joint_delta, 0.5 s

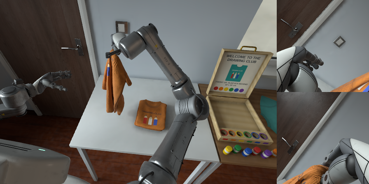R joints 81 45 -29 94 -122 74 -152, 695 -35 473, 44 23 -87, 76 42 50, 0, tips 17 41 136, 27 54 136, 8 57 137, -11 52 132. L joints 29 86 -39 131 -5 -17 172, 580 204 343, 29 -94 -18, -96 -29 0, 104, tips 9 10 133, 25 -112 135, 6 -113 135, -11 -113 131. Torso joints 633. Base. Camera 25 -224 863, 71 7 -70, 13 -99 4

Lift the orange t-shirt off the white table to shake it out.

R472506507508530472469500t505536483i493480491m498488494r500500500 L499500501500499500500500 B500500500
